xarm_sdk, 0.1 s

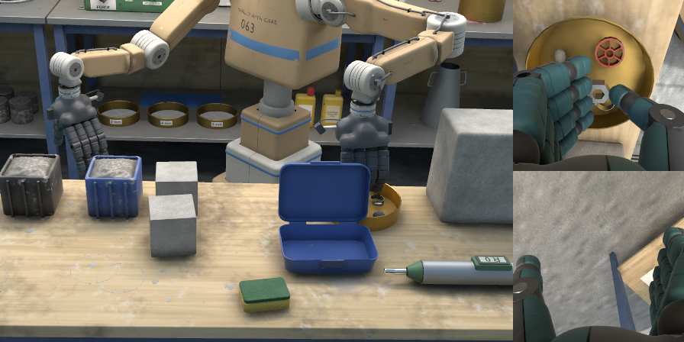R 661 -241 737, 0 0 -100, 0 100 0, 156, tips 0 -96 181, 43 93 184, 14 93 184, -14 93 184, -43 93 184. L 383 600 875, 0 8 -100, -67 -74 -6, 22, tips 0 28 180, 43 -19 184, 14 -20 184, -14 -20 184, -43 -19 183. Camera 1647 1369 1699, -66 -58 -49, -68 73 5
right.set_servo_cartesian([661.3, -241.4, 736.7, -179.8, -0.2, -180.0])
right.set_gripper_position(850)
right.move_thumb(0.0, -95.8, 180.6)
right.move_index(42.7, 92.9, 183.7)
right.move_middle(14.2, 92.9, 183.7)
right.move_ring(-14.2, 92.9, 183.7)
right.move_little(-42.7, 92.9, 183.7)
left.set_servo_cartesian([383.4, 599.5, 875.1, -176.3, 3.2, -42.1])
left.set_gripper_position(119)
left.move_thumb(0.0, 28.2, 179.6)
left.move_index(42.7, -19.5, 183.5)
left.move_middle(14.2, -19.5, 183.5)
left.move_ring(-14.2, -19.5, 183.5)
left.move_little(-42.7, -19.4, 183.5)

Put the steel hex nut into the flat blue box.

right.set_servo_cartesian([661.3, -241.5, 736.8, -179.9, -0.1, -180.0])
left.set_servo_cartesian([384.0, 598.2, 876.2, -176.4, 3.2, -42.1])
left.set_gripper_position(38)
left.move_thumb(0.0, 15.9, 175.3)
left.move_index(42.7, -13.5, 181.5)
left.move_middle(14.2, -13.5, 181.5)
left.move_ring(-14.2, -13.5, 181.5)
left.move_little(-42.7, -13.5, 181.5)
